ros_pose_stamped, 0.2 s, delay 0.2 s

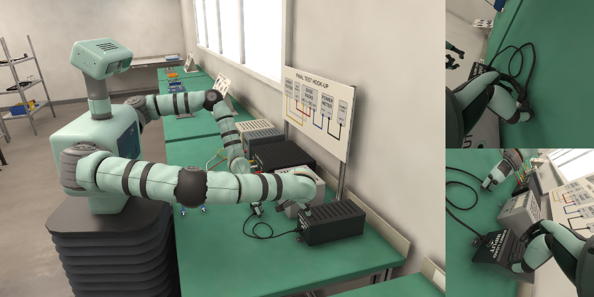R 665 -118 977, 35 5 -93, 0 100 5, 16, tips 14 20 91, 14 59 92, 5 37 62. L 520 43 850, 22 10 -97, -41 91 0, 11, tips 19 -22 91, 19 -53 92, 5 -37 54. Base. Camera 465 -870 1553, -6 91 -42, 100 4 -7
right_pose: {position: {x: 0.6646, y: -0.1180, z: 0.9772}, orientation: {x: 0.003, y: 0.983, z: 0.024, w: 0.180}}
right_gripper: {position: 0.0155}
right_thumb: {thumb_x: 0.0143, thumb_y: 0.0196, thumb_z: 0.0905}
right_index: {index_x: 0.0140, index_y: 0.0586, index_z: 0.0919}
right_middle: {middle_x: 0.0055, middle_y: 0.0369, middle_z: 0.0624}
left_pose: {position: {x: 0.5196, y: 0.0430, z: 0.8496}, orientation: {x: -0.209, y: 0.970, z: 0.027, w: 0.119}}
left_gripper: {position: 0.0109}
left_thumb: {thumb_x: 0.0191, thumb_y: -0.0215, thumb_z: 0.0905}
left_index: {index_x: 0.0189, index_y: -0.0529, index_z: 0.0915}
left_middle: {middle_x: 0.0054, middle_y: -0.0372, middle_z: 0.0535}
base: {forward: 0.0000, left: 0.0000, turn_left: 0.000}

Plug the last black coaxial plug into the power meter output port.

right_pose: {position: {x: 0.6644, y: -0.1182, z: 0.9775}, orientation: {x: 0.003, y: 0.983, z: 0.025, w: 0.180}}
right_gripper: {position: 0.0153}
right_thumb: {thumb_x: 0.0147, thumb_y: 0.0200, thumb_z: 0.0908}
right_index: {index_x: 0.0138, index_y: 0.0593, index_z: 0.0920}
right_middle: {middle_x: 0.0055, middle_y: 0.0369, middle_z: 0.0625}
left_pose: {position: {x: 0.5198, y: 0.0428, z: 0.8493}, orientation: {x: -0.209, y: 0.970, z: 0.028, w: 0.119}}
left_gripper: {position: 0.0180}
left_thumb: {thumb_x: 0.0137, thumb_y: -0.0191, thumb_z: 0.0901}
left_index: {index_x: 0.0126, index_y: -0.0624, index_z: 0.0904}
left_middle: {middle_x: 0.0054, middle_y: -0.0361, middle_z: 0.0614}
base: {forward: 0.0001, left: 0.0000, turn_left: 0.000}
